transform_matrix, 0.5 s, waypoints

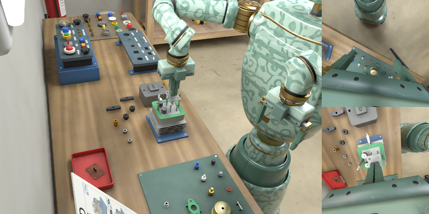R 441 -195 165, 0 -1 -100, -96 29 0, 2. L 340 138 198, 0 -1 -100, 0 100 -1, 110. Base. Camera 958 368 740, -49 -59 -65, -80 59 6
right matrix: -0.291 -0.957 -0.004 0.441 -0.957 0.291 -0.010 -0.195 0.011 0.001 -1.000 0.165; gripper: 0.002
left matrix: -1.000 -0.001 0.001 0.340 -0.001 1.000 -0.008 0.138 -0.001 -0.008 -1.000 0.198; gripper: 0.110
base: 0.000 0.000 0.000

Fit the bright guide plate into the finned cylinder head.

right matrix: -0.291 -0.957 -0.005 0.441 -0.957 0.291 -0.010 -0.195 0.011 0.002 -1.000 0.152; gripper: 0.000
